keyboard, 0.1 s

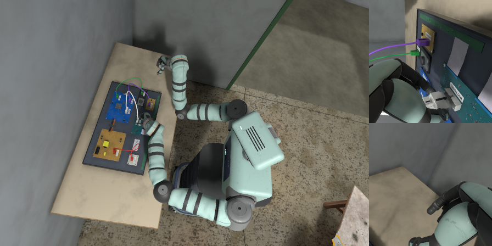R 54 919 750, -37 93 -4, -12 0 99, 27, tips 13 12 104, 13 67 105, 5 37 62. L -25 1083 510, -63 77 9, -16 -1 -99, 16, tips 13 -20 105, 12 -59 105, 6 -38 52. Base. Camera 1960, 19 88 43, 98 -21 0

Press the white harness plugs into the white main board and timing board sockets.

L> f1 w1 l1 x15
